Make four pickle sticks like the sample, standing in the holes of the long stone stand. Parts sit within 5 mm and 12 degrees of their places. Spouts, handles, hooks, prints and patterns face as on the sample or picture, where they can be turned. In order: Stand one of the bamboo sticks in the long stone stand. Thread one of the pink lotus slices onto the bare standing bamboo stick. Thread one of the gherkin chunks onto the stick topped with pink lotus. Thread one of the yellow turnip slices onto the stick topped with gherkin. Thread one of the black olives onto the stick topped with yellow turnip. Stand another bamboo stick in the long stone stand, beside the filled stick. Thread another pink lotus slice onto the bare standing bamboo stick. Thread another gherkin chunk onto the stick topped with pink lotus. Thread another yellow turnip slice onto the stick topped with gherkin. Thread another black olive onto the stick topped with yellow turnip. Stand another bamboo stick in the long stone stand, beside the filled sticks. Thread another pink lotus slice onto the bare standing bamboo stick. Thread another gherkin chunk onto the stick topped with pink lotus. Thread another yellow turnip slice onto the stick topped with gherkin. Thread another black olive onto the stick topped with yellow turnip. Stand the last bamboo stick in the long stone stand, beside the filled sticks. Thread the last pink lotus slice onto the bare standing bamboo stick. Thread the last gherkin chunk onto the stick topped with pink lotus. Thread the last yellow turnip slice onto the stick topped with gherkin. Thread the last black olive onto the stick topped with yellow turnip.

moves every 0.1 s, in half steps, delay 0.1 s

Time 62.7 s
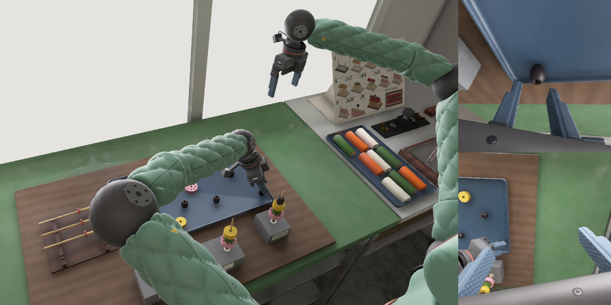C542 R562655500500600500573500569110e685620479 L556720451550586503493500600033e470628344

L499532496
L501526497501500502497
L501514497
L501504497500500500497
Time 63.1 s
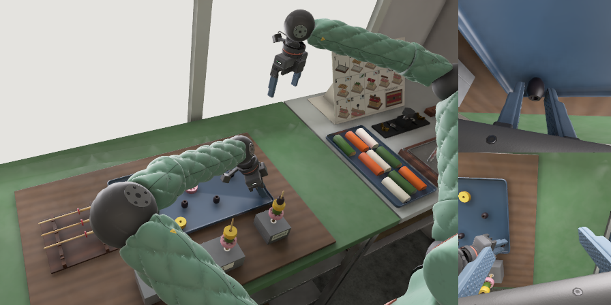C542 R562655500500600500573500569110e685620479 L556726450550587503493500600027e470631346

hold
L499496496500500500497
hold
L501498497500500500497
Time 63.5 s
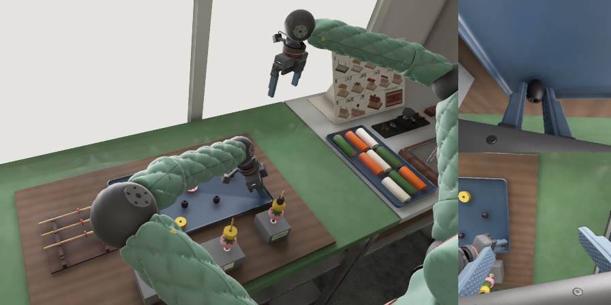C542 R562655500500600500573500569110e685620479 L556726450550587503493500600021e470632346

hold
L501498497
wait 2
L501494497
L501488497
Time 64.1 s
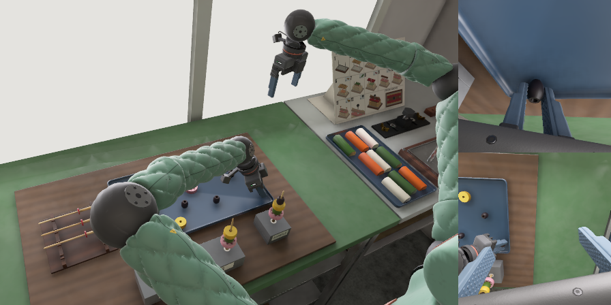C542 R562655500500600500573500569110e685620479 L556726450550587503493500600019e470632346

L501474497e503498505
L499454496e503486498
L498430494e502478489
L490414482e496474473
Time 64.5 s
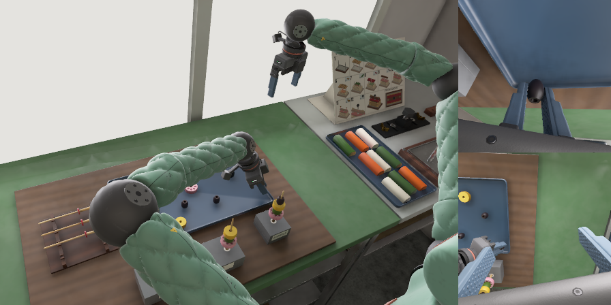C542 R562655500500600500573500569110e685620479 L556718450550587503493500600019e470627343

L476410461e486472454
L460420440e475476435
L448434424e465486420
L446448416e463492414
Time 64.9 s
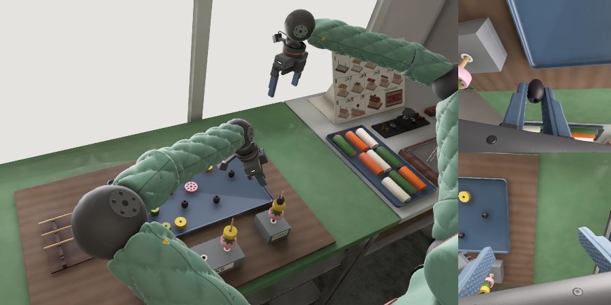C542 R562655500500600500573500569110e685620479 L549702439550587504493500600019e465620328

L442452414500500500500e466494410
L441454412e468498406
L441454409e468502403
L443454413e473504407
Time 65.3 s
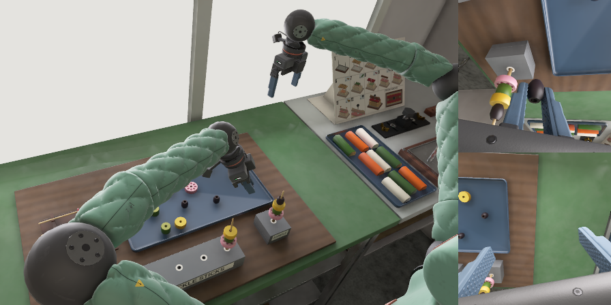C542 R562655500500600500573500569110e685620479 L538694424550587504493500600019e460617312

L442452411e475506403
L441454409e480510403
L442454411e484512405
L446456416e487514410
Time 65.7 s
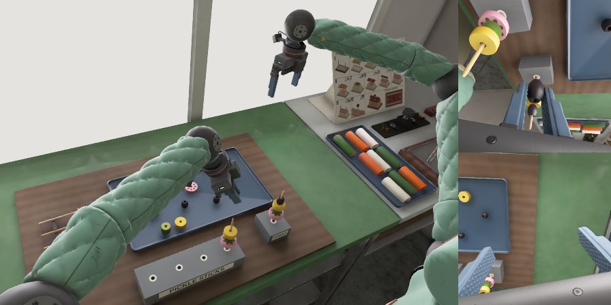C542 R562655500500600500573500569110e685620479 L524684404550587504493500600019e455618284

L448458424e490516417
L456466435e493516437
L465474449e496512452
L477480462e496510469
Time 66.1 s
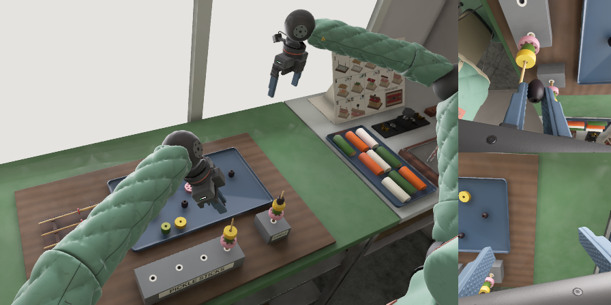C542 R562655500500600500573500569110e686620479 L515677391550587504493500600019e454620267

L487486477
L494492487
L498496494
hold
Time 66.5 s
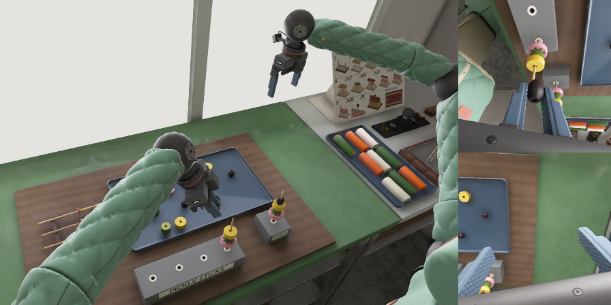C542 R562655500500600500573500569110e685620479 L513676388550587504493500600019e453621263

hold
L516498499
L534500501
L550500502
L554502502
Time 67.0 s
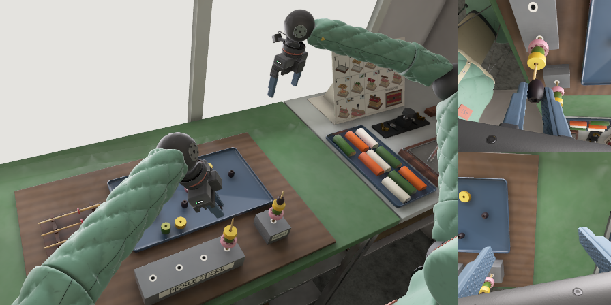C542 R562655500500600500573500569110e685620479 L517676388550587504493500600019e454619266

L544504501
L529510500e500496522
L513516498e500502517
L505520497e496508512
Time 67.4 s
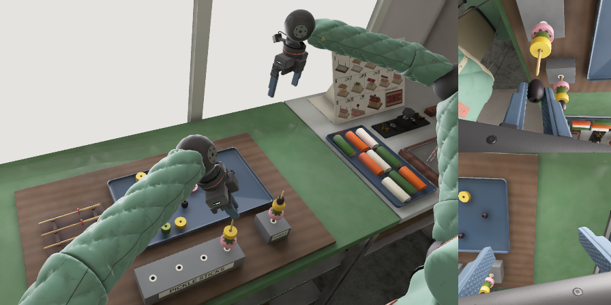C542 R562655500500600500573500569110e685620479 L525677389550587503493500600019e454618268

L502520496
L501518497
hold
L501504497
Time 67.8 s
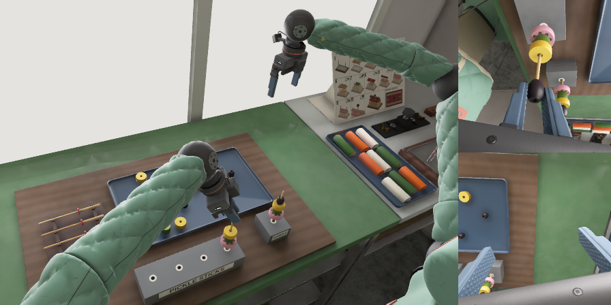C542 R562655500500600500573500569110e685620479 L526682389550587503493500600019e454619269

hold
hold
L501512497
L501528497
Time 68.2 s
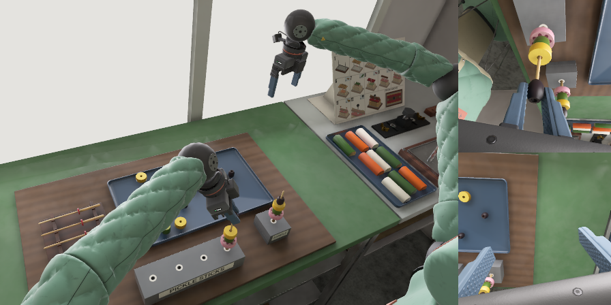C542 R562655500500600500573500569110e685620479 L526682389550587504493500600019e454619269

L499542496
L499548496e490518517
L501542497
L502532499
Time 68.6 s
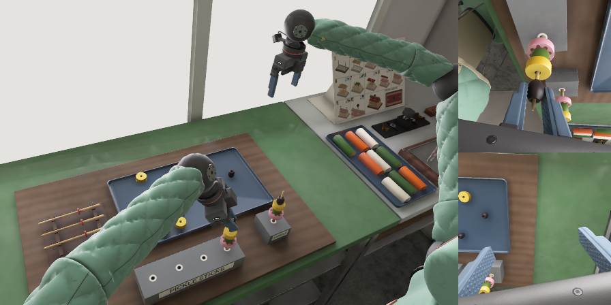C542 R562655500500600500573500569110e685620479 L525692389550587503493500600019e452622271

L501518497
L501506497
hold
hold
L501498497
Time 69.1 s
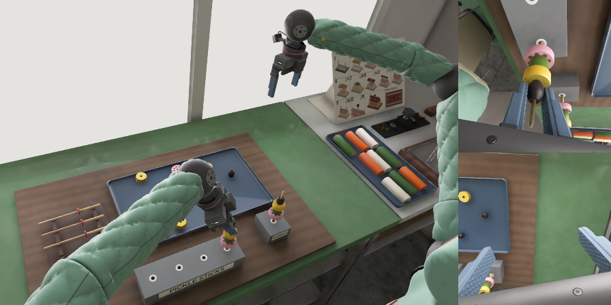C542 R562655500500600500573500569110e685620479 L525694389550587503493500600019e452623271

hold
hold
hold
L501498497500500500517
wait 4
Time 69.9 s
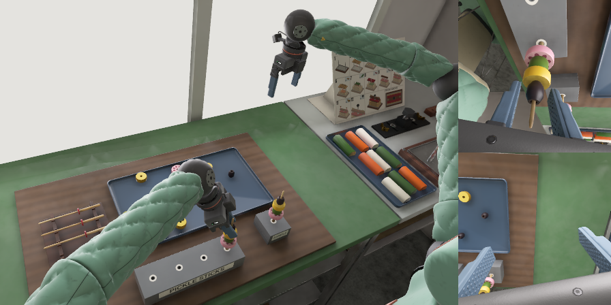C542 R562655500500600500573500569110e685620479 L525695389550587503493500600036e452623271

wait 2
L485490496
L468482495
L445476494503502501500
L429476492506508501497
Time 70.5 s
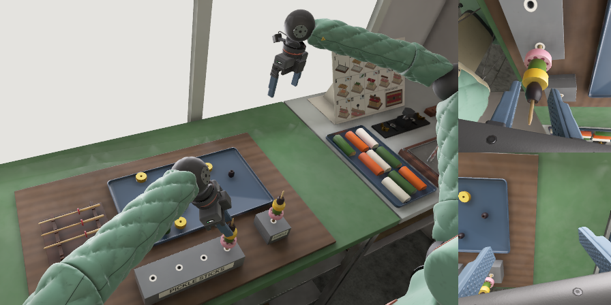C542 R562655500500600500573500569110e685620479 L521692389550587503493500600036e451624270

L426484494512518504500e492524481
L433496497516526506500e492524491
L447504500519530507497e489528498
L451508499522534507500e487532499
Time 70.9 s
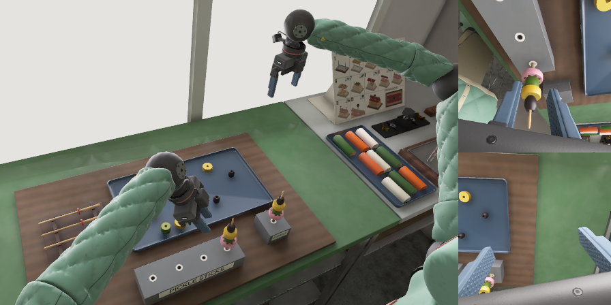C542 R562655500500600500573500569110e685620479 L505691388548588505510489599030e450630263

L454510500522534507497
L454510500520532508500
L454510500522534507497
L455508501522534507500
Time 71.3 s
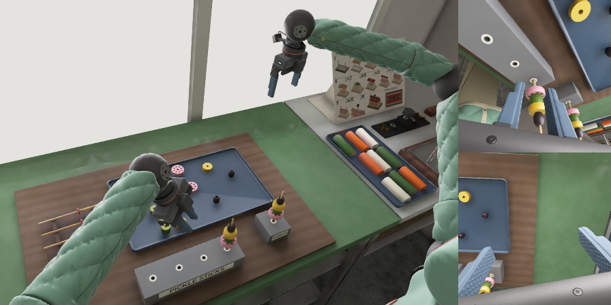C542 R562655500500600500573500569110e686620479 L496693389545589507534476591024e448636261

L452510501521534505497
L453508503522534507500e492524503
L455510501520532508497e494520502
L457508500520532508500e494522502
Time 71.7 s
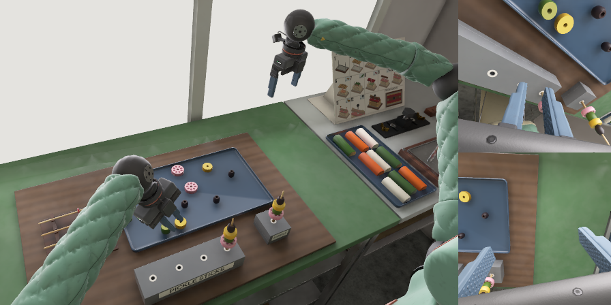C542 R562655500500600500573500569110e686620479 L487695390544589509553466578018e446640259

L456510499522534507500e493528500
L455508501522534507500
L452510501522534507500
L455510501521534505500
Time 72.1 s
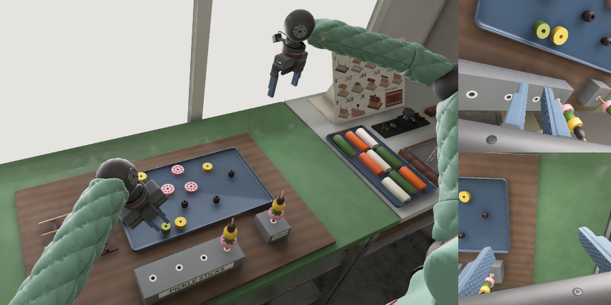C542 R562655500500600500573500569110e686620479 L476698390542590513573458554018e445646256

L455508501521532505500
L456508503522532507500
L455508501522532507500e494522506
L455508501522534507500e496516508
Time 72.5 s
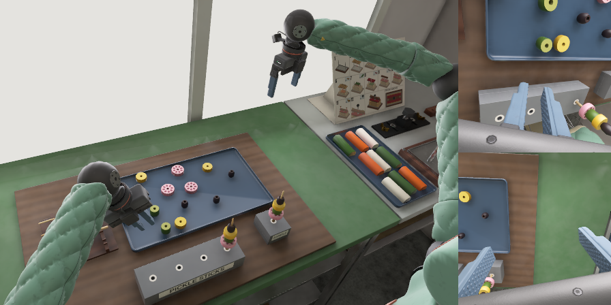C542 R562655500500600500573500569110e686620479 L467700391542589517585455529018e444651254

L455508501520534508500e494522509
L458508502520532508500e493524512
L455510501522534507500e494526509
L455508501522534507500e495522511
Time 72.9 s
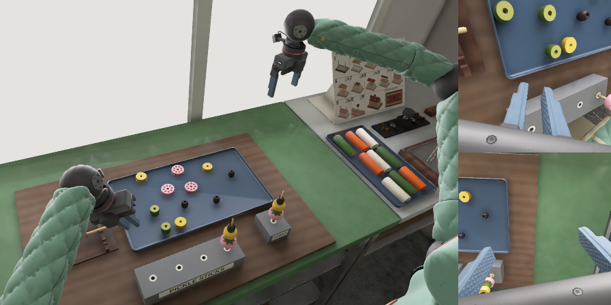C542 R562655500500600500573500569110e686620479 L457702392542589520590457501018e444655254

L457508500521532505500e495522513
L457506500522532507500
L455508501522534507500
L455510501522534507500
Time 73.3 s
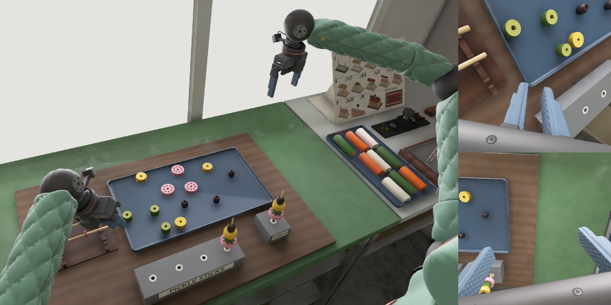C542 R562655500500600500573500569110e686620479 L449704392543587523590462477018e443658253

L458508502522534507500
L458508502522534507500
L458506502520532508500e494518523
L458506502519532507500e495512525
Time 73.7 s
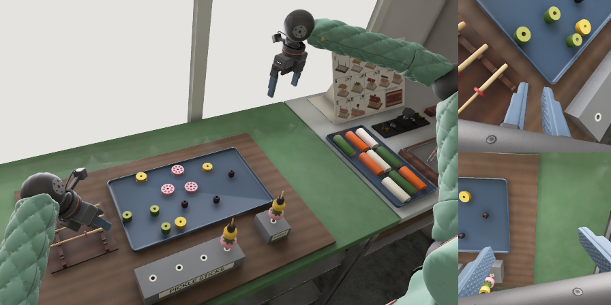C542 R562655500500600500573500569110e686620479 L440707393545586525582471450018e442663254

L457508500522532507500
L455510501522534507500
L458510502522534507500
L458510502522534507500
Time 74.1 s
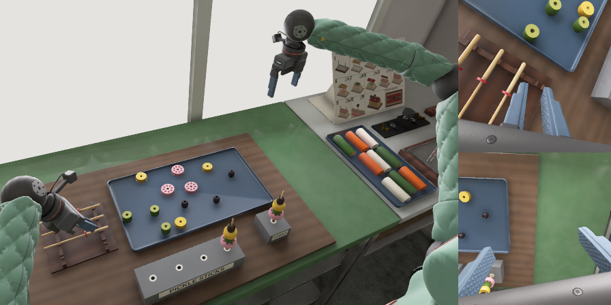C542 R562655500500600500573500569110e686620479 L430709393547584527569484429018e442666256

L460522501519532507500
L462528501519530507500e495522532
L474532501513522505500
L486528500508512504500
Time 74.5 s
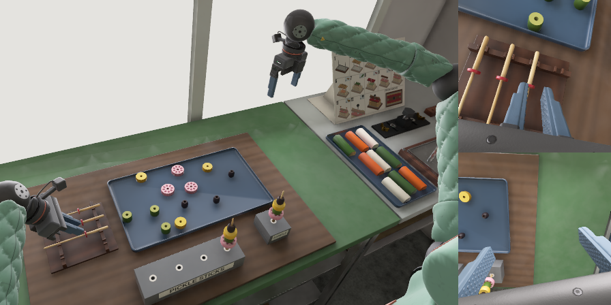C542 R562655500500600500573500569110e686621479 L421715394550582528550498414018e441671260

L497520499
L501512497
L502502499
hold
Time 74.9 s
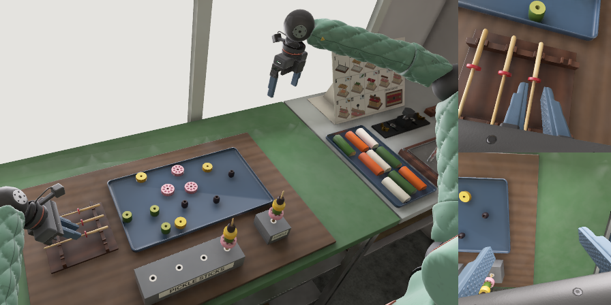C542 R562655500500600500573500569110e686621479 L420719393550582528548500412018e441673260

hold
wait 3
L503494501
hold
hold
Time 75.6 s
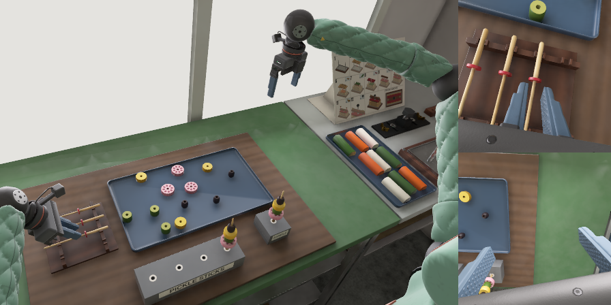C542 R562655500500600500573500569110e686621479 L420719394550582528549500413018e441673260

hold
L503510498
L503524498500500500494
L502530499
L503524501
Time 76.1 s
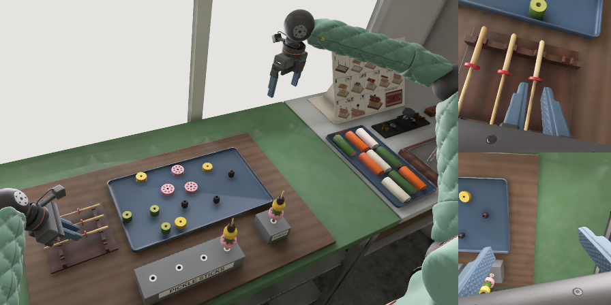C542 R562655500500600500573500569110e686621479 L420722394550582527548500413018e441675260

L503514501e498504518
L502502499500500500496
hold
L503496498500500500497
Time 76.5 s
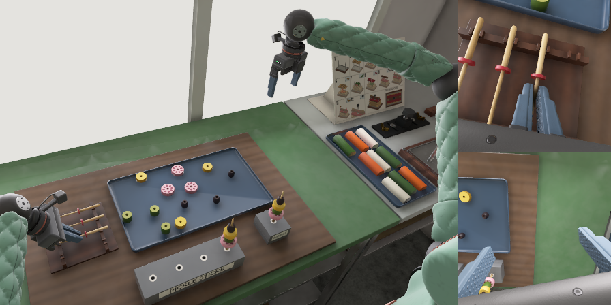C542 R562655500500600500573500569110e686620479 L420725394550582528548500413007e441674260

hold
hold
hold
L503478501500500500497
L504460499
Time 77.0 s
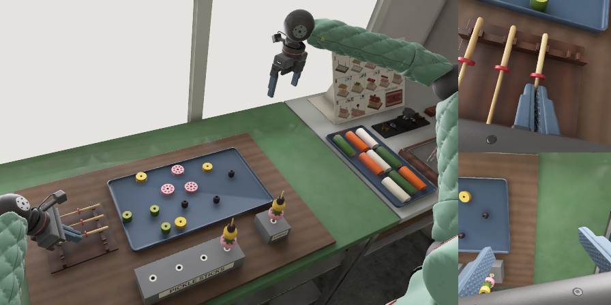C542 R562655500500600500573500569110e686620479 L420725394550582527548500413003e441674260

L511438498496496501500
L518430495488490501504e500470514
L530436491481484501500
L541452489474478501500
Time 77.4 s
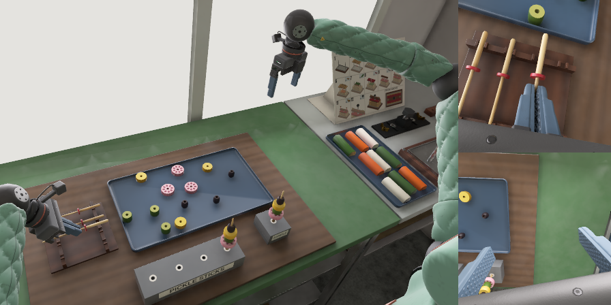C542 R562655500500600500573500569110e686620479 L422713393549583526553495415003e441668260

L546470486471476500500
L548480485471474500500
L548488485471474500500
L549488486470476501500e501474519
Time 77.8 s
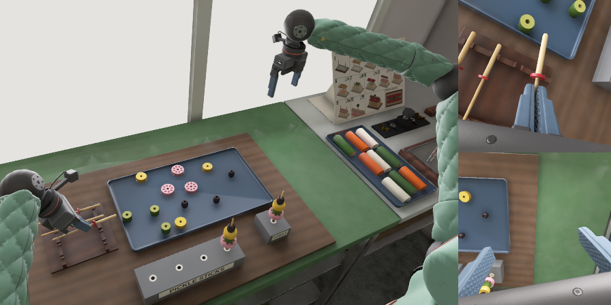C542 R562655500500600500573500569110e686620479 L432708390545588517567480428003e442663258

L549486486470476501500e500474524
L547486487471474500500e500478522
L548488485470474499500e500482522
L548486485468474500500e501478526
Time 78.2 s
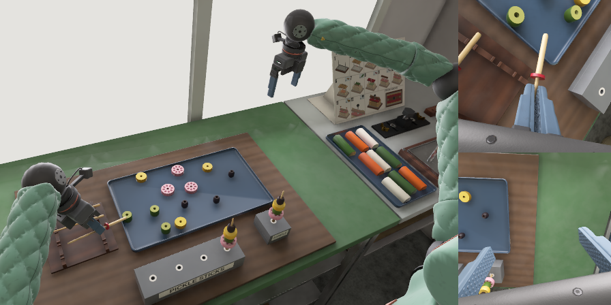C542 R562655500500600500573500569110e686620479 L440706388542590507577468445003e442659259

L548486485470476501500e500478529
L550486485470476501500e501480526
L550486485471474500500e501482526
L549486486470474499500e501484526
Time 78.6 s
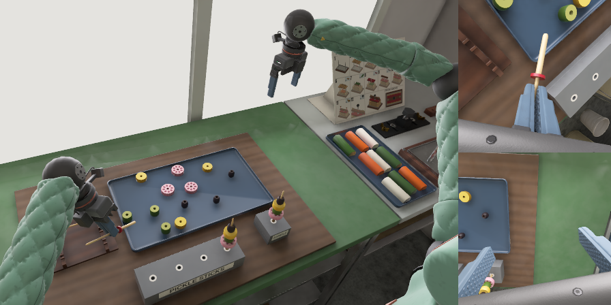C542 R562655500500600500573500569110e686620479 L449704385541591495585459468003e443654261

L548486485470474499500e501480530
L549486484468474500500e501482530
L550484485470474501500e501482530
L550484485471476500500e501484530
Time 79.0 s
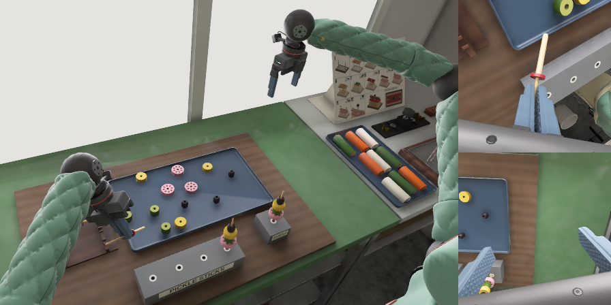C542 R562655500500600500573500569110e686620479 L460702382544588482589455497003e444649265

L550484485471474500500
L550486485471474500500
L550486485468474500500
L550484485468474500500
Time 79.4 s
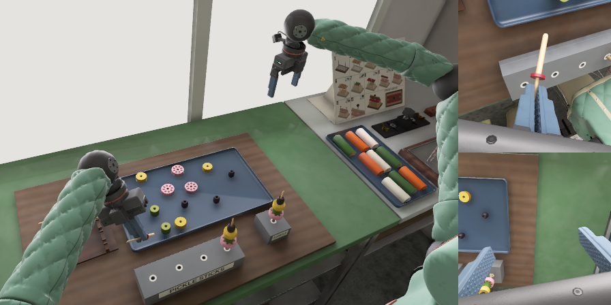C542 R562655500500600500573500569110e686620479 L469699379547584474588457519003e444646266

L550484485470474501500e504480527
L550484485471474500500e504480524
L551482487471474500500e504482524
L551484487470474499500e503486522
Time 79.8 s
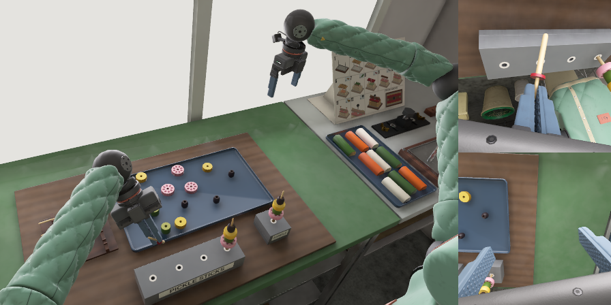C542 R562655500500600500573500569110e686620479 L479697376552578465583465544003e445641269

L551484487468474500500
L550484485470474501500
L549484486471476500500
L550484488471474500500
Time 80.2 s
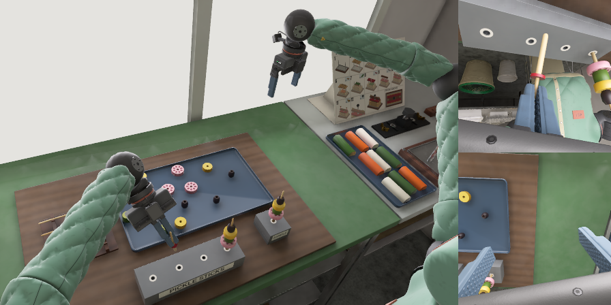C542 R562655500500600500573500569110e686620479 L491693374559569459571479567003e446637271

L551484487470474499500e504486517
L550484488471474500500e506482515
L542494491476478500500e503488515
L533502492481484501500
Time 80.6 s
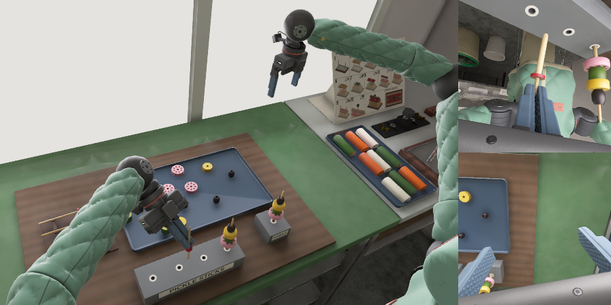C542 R562655500500600500573500569110e686620479 L500691372566561457559492580003e447634271

L517508493490490500500
L507508496
L501504497
hold
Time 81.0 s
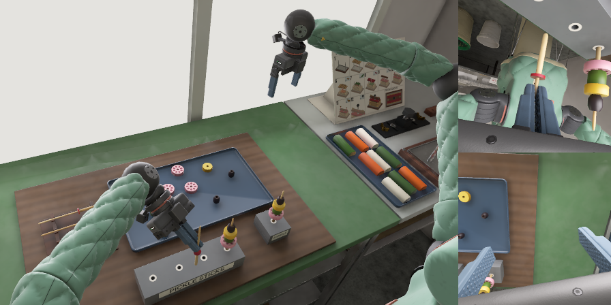C542 R562655500500600500573500569110e686620479 L504693371570557457552500585003e447634272

hold
L509498513
L519500528e495516547
L523502538e491530554
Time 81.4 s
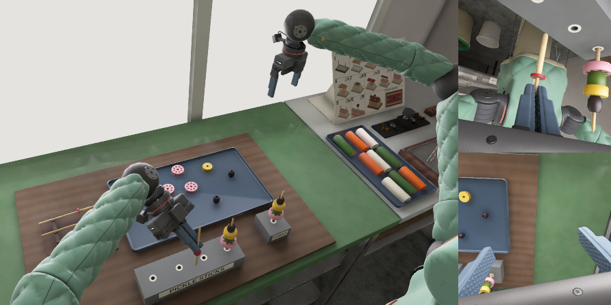C542 R562655500500600500573500569110e686620479 L504693372570557457552499585003e447633273

L523506538e492530556
L515508526
L511512512
L507514503
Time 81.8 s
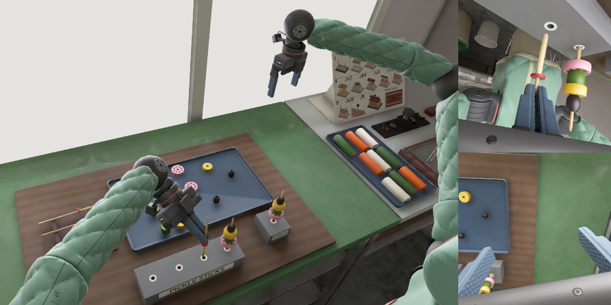C542 R562655500500600500573500569110e686620479 L509695380570557457553500585003e446637281

L503516498
L501516497
L499516498
hold
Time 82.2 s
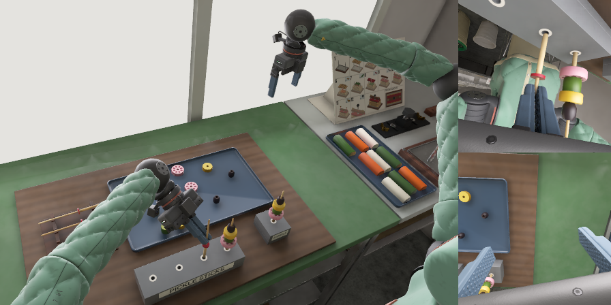C542 R562655500500600500573500569110e686620479 L509698380570557457553500585003e446639282

L501502497
hold
hold
hold
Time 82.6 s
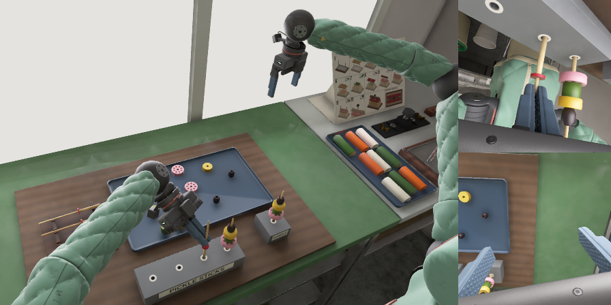C542 R562655500500600500573500569110e686620479 L509699380570557457553500585003e446639282

hold
L501498497
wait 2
L499508498
L499516498
L501522497
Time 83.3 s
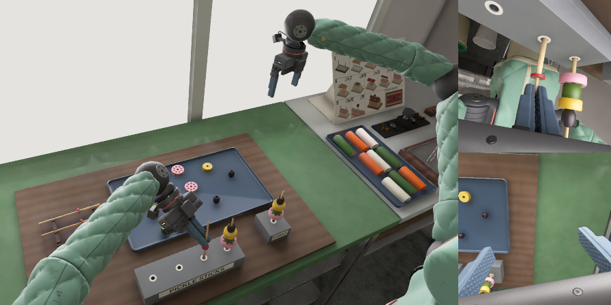C542 R562655500500600500573500569110e686620479 L509701380570557457553500585003e445640282

L501520497
L501520497e498508516
L501516497500500500517
L501508497
